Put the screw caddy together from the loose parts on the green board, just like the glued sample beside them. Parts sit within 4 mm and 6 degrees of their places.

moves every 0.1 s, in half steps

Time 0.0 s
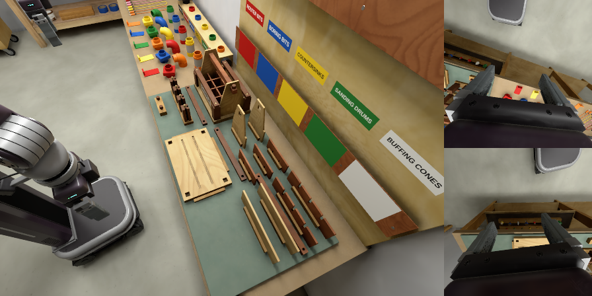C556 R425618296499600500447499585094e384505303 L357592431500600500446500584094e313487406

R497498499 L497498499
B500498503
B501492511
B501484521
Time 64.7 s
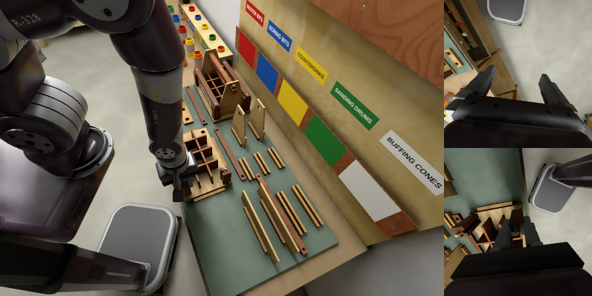C556 R473640313499600500408499462027e474513313 L348592400500600500401500513094e339487351

hold
R500498500
hold
hold
R498504501
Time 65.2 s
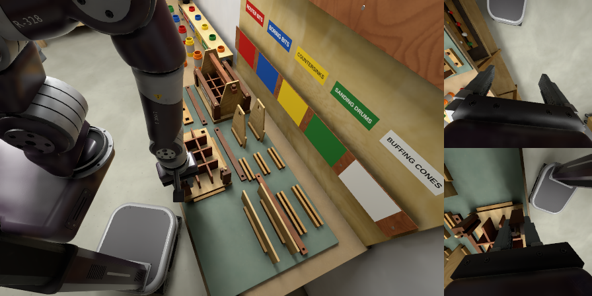C556 R473640313499600500407499462027e475513313 L348592400500600500401500513094e339487351

R498510501
R500512500
R500510500
R497506499
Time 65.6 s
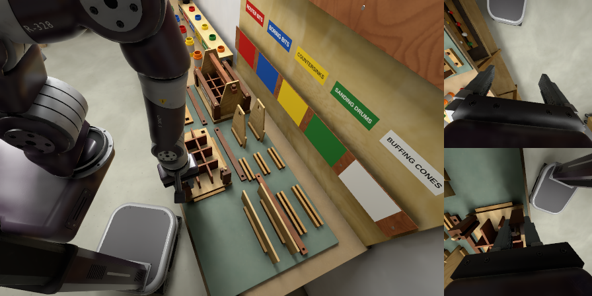C556 R473642313499600500407499462027e476515313 L348592400500600500401500513094e339487351

R497506499
R500510500
R500512500
R499510498
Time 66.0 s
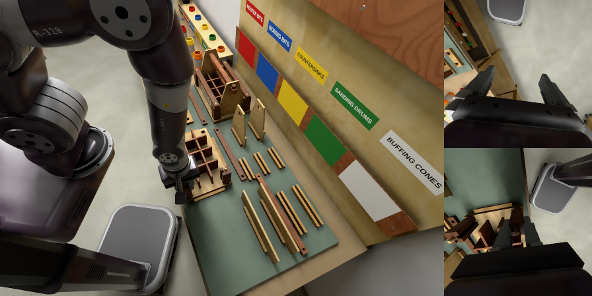C556 R473645313499600500407499462027e478518313 L348592400500600500401500513094e339487351

R499508498
hold
R497502499
hold
hold
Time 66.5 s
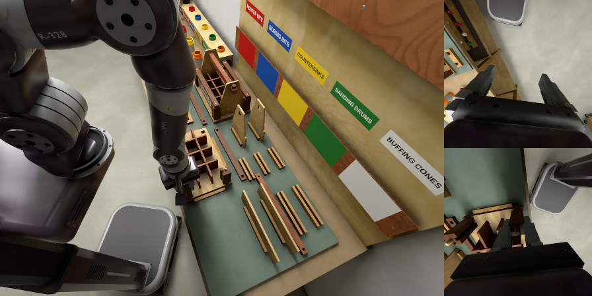C556 R473646313500600500407500462027e478519313 L348592400500600500401500513094e339487351

R500502500500500500515
hold
hold
R497498499
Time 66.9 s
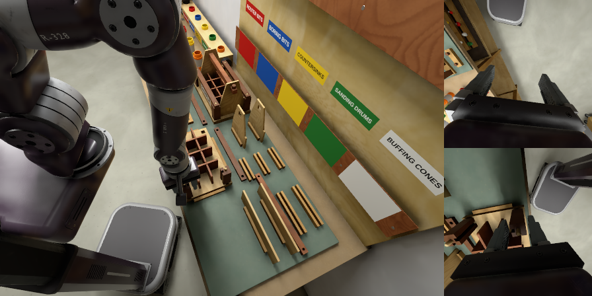C556 R473646313499600500407499462042e479519313 L348592400500600500401500513094e339487351

R497486499
R497464499
R496450505
R494446518
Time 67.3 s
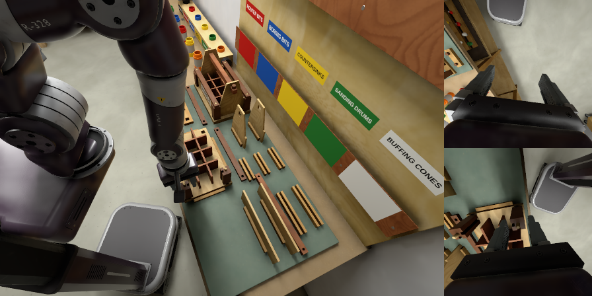C556 R473640314500600500407500462042e475513314 L348592400500600500401500513094e339487351

R490458541
R487476567
R484492589
R482498600e484500592 Le500502500
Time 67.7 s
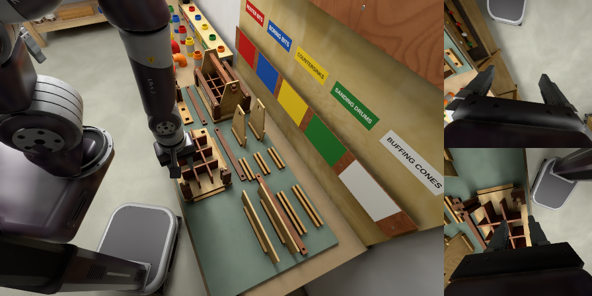C556 R471634327500600499407500462042e468507326 L348592400500600500401500513094e339487351

R480498606501500502503e486500595 Le500504500
R480500606e483500595 Le500504500
R479500604e479502592 Le500504500
R479500604502500499500e470504577
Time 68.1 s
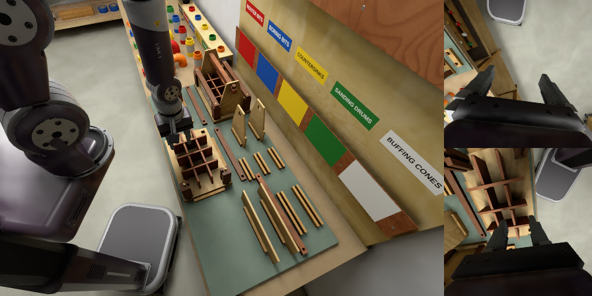C556 R467634349499600499408499462045e463507346 L348592400500600500401500513094e339488351

R479500604e458508558
R480500606
R480498606
R479498607
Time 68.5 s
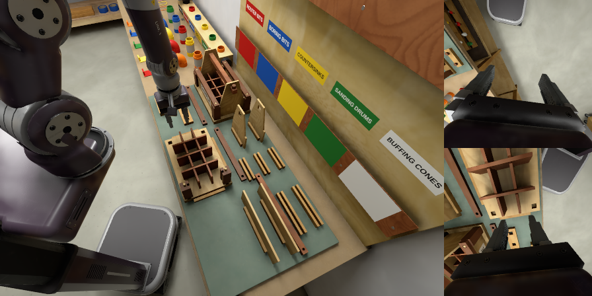C556 R463634372500600499408500462045e455509357 L348592400500600500401500513094e339488350

R479498607
R479498607e483512522 Le502490511
R479498607503502501503e477528542 Le502492511
R479500607
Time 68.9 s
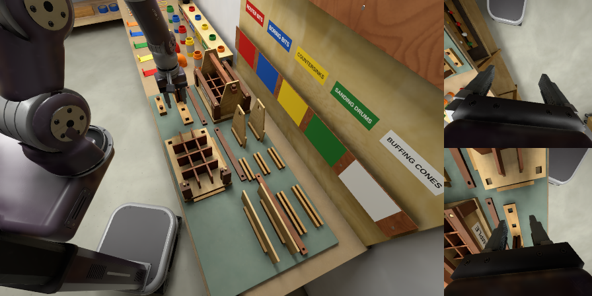C556 R459634394500600499407500462048e448514366 L348592400500600500401500513094e339487351

R479502607
R479498604
R482502593
R487512574
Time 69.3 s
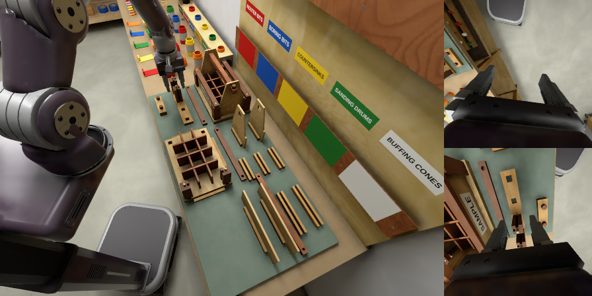C556 R455635416500600499407500463048e444522375 L348592400500600500401500513094e339487351

R491516547
R495516522
R497510507
hold
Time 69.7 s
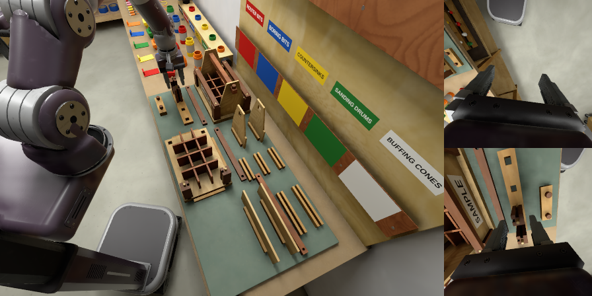C556 R454638423500600499407500463048e444528379 L348592400500600500401500513094e339487351

hold
hold
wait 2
R499510498
R499524498
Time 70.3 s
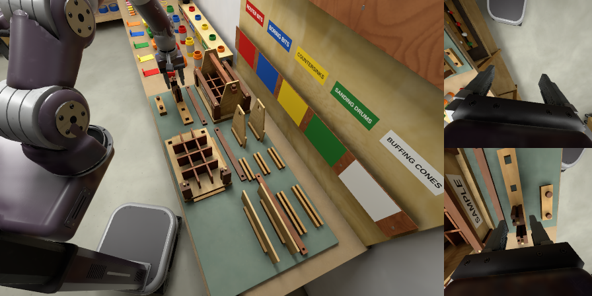C556 R454639423500600500407500463048e444528379 L348592400500600500401500513094e339487351

R499536498
R499538498
R499526498
R499512498501498502468
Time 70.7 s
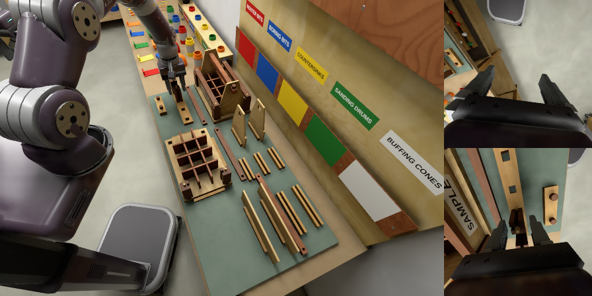C556 R454646423500600499407500463048e444534381 L348592400500600500401500513094e339487351

hold
R500500496500500500500
hold
R499494498
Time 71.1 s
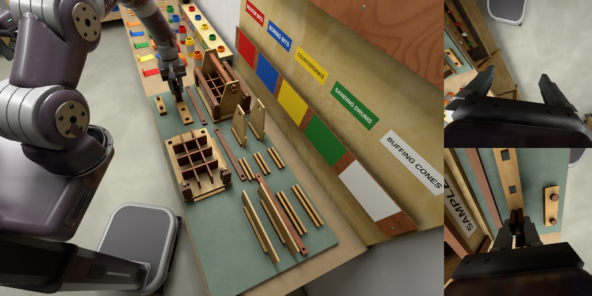C556 R454647423499600500407499462027e444535381 L348592400500600500401500513094e339487351

R499476498
R501452497
R504442488500508500500
R511444479500518500500
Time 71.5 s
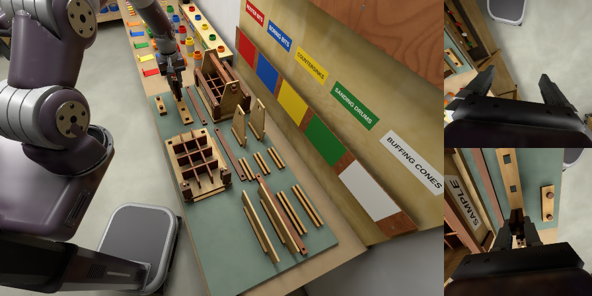C556 R454639422500600500407499464027e444528379 L348592400500600500401500513094e339487351

R522464463500536500500
R533484447500552500500
R544494431500566500500
R551496419498578501500
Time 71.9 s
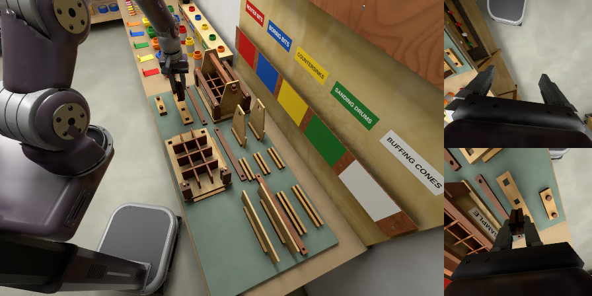C556 R461634412500600500400500500027e448520373 L348592400500600500401500513094e339487351

R553496414498584501500
R553496411499584498500
R553496411499584498500
R555496413497584499500
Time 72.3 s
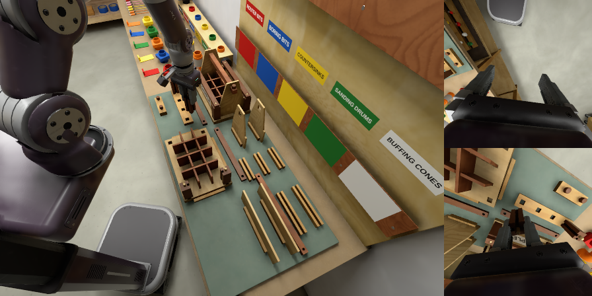C556 R472634393500600501419499558027e457515364 L348592400500600500401500513094e339487351

R548496421498576501500
R541500433500564500500
R530514449499548498500
R519528465497532499500
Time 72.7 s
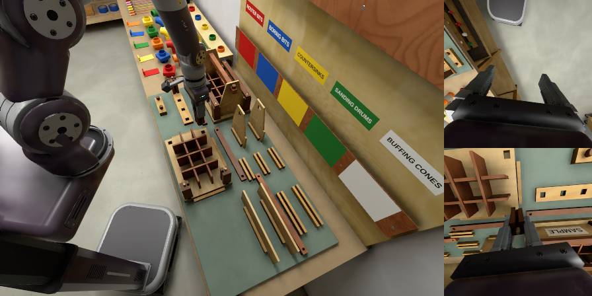C556 R481635379499600500455499589027e464514357 L348592400500600500401500513094e339487351

R510528482499516498500
R503520493500506500500
R499510498
R499502498
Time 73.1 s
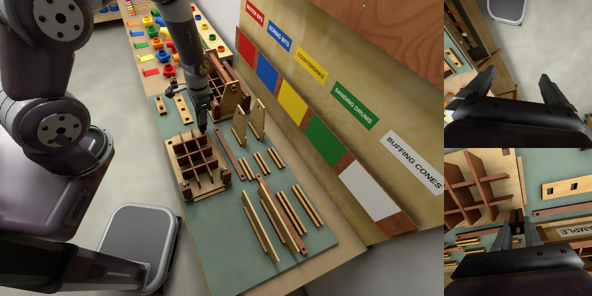C556 R483640377499600499462500592027e467517358 L348592400500600500401500513094e339487351

hold
hold
hold
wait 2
R499504498
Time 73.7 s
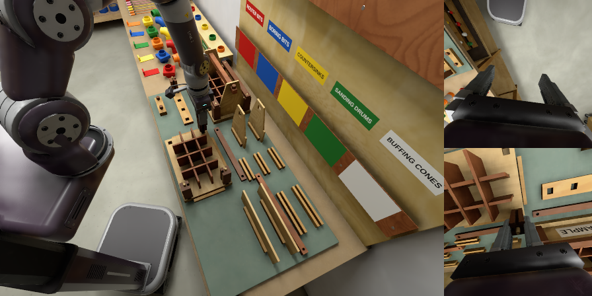C556 R483640377499600500462500592027e467517358 L348592400500600500401500513094e339487351

R500510500
R500510500
R499508498
R498506497
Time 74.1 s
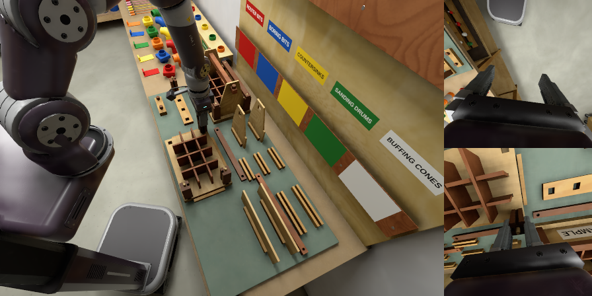C556 R483643377499600500462500592027e468519359 L348592400500600500401500513094e339487351

R496506498
R497508499
R499512498
R499512498
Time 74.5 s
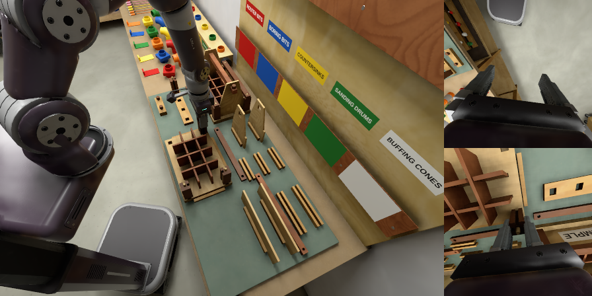C556 R483645377499600500462500592027e468521359 L348592400500600500401500513094e339487351

R499508498
R499504498
hold
hold
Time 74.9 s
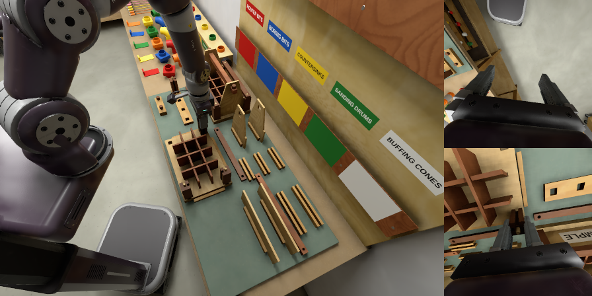C556 R483646377499600500462500592027e469522360 L348592400500600500401500513094e339487351

hold
R499500498500500500515
hold
hold
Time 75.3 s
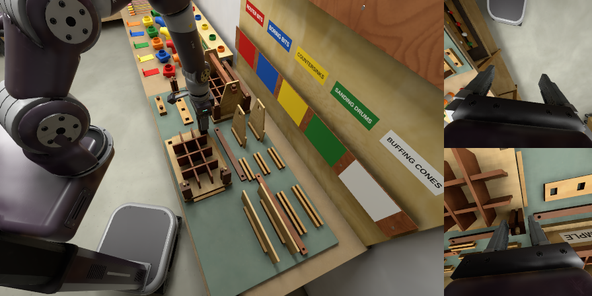C556 R483646378499600500462500592042e469523360 L348592400500600500401500513094e339487351

hold
R496494498
R496476498
R497456499
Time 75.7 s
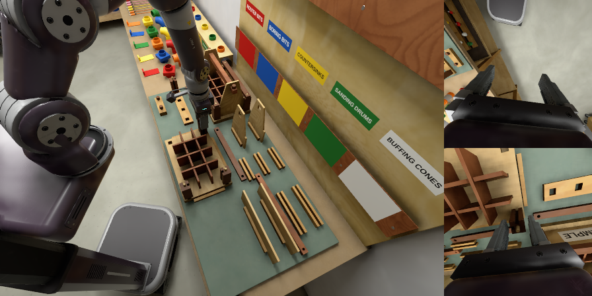C556 R483643377499600500462500592042e468521359 L348592400500600500401500513094e339487351

R498442504
R493438511
R479454531
R467476550
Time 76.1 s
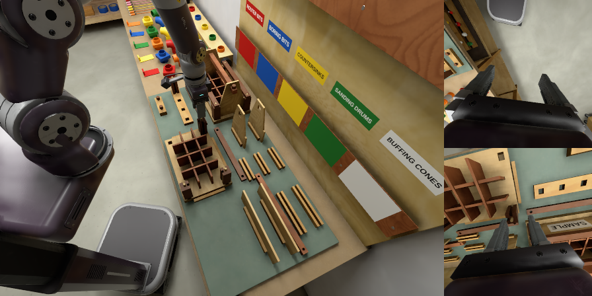C556 R480633382500600500462500592042e463513357 L348592400500600500401500513094e339487351

R457490571
R451498584500500500503
R447500589
R444500588
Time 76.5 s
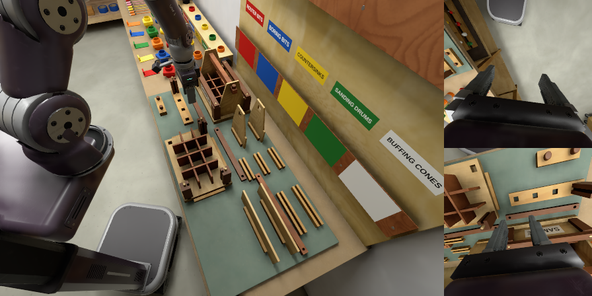C556 R470632400500600499462501592045e455515365 L348592401500600500401500513094e339487351

R445500587
R445500587
R445500590
R445502590503500501503
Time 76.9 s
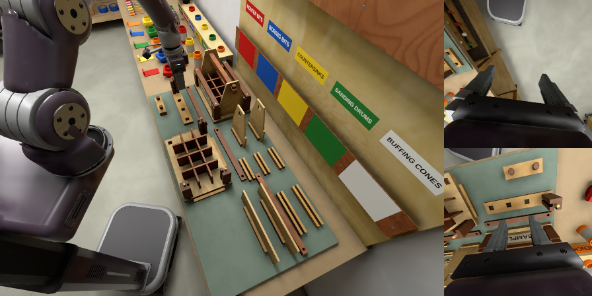C556 R458632419500600499462501592047e447522374 L348592400500600500401500513094e339487351

R447502586
R451504581
R461514563
R472524543
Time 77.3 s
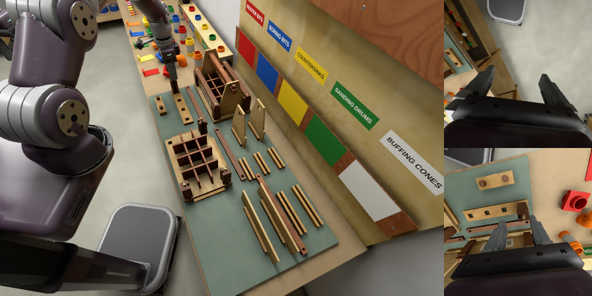C556 R449635435500600499462501592048e440532382 L348592400500600500401500513094e339487351

R487524522
R495518508
hold
hold
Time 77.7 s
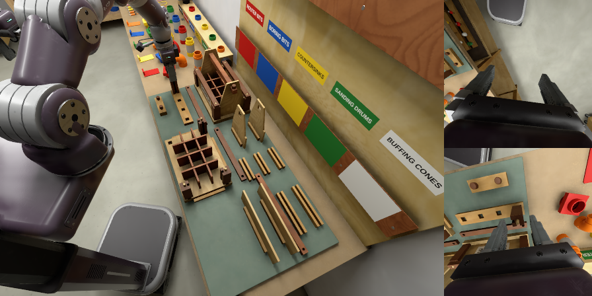C556 R448638437500600500462500592048e439537384 L348592400500600500401500513094e339487351

R501498497500502500500
hold
hold
hold
R501510497
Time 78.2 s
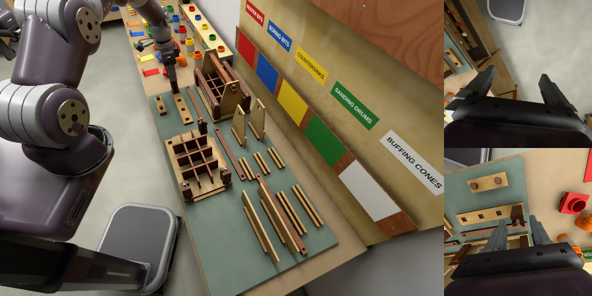C556 R448638437500600499463501593048e440537384 L348592400500600500401500513094e339487351

R501524497
R501534497
R501538497500502500500
R499528498
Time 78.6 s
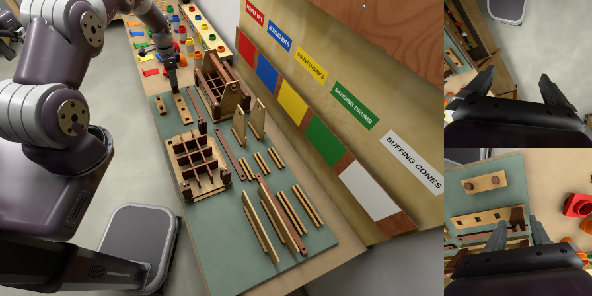C556 R448645437500600499463501593048e440542385 L348592400500600500401500513094e339487351

R499514498500500500500
hold
hold
R501498497500500500468
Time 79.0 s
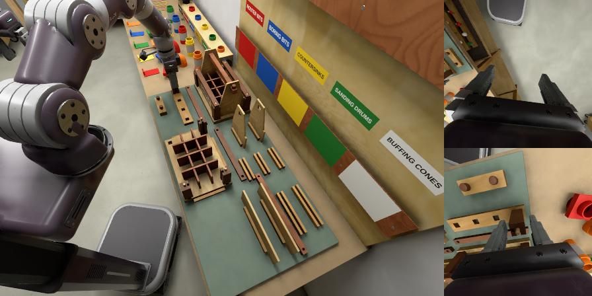C556 R448647437500600499463501593048e440544386 L348592400500600500401500513094e339487351

hold
hold
R499498498
R499494498
